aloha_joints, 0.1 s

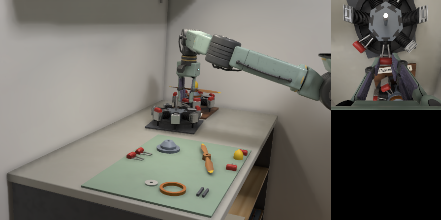R joints -13 105 93 73 75 91 -143, 784 -248 101, 0 0 -100, 99 -11 0, 29. Torso joints 617. Base. Camera 260 1296 442, 36 -90 -24, -92 -38 5
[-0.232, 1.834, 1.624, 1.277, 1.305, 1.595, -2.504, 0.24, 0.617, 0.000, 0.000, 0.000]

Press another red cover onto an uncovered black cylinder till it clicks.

[-0.232, 1.833, 1.624, 1.278, 1.305, 1.594, -2.504, 0.14, 0.617, 0.000, 0.000, 0.000]
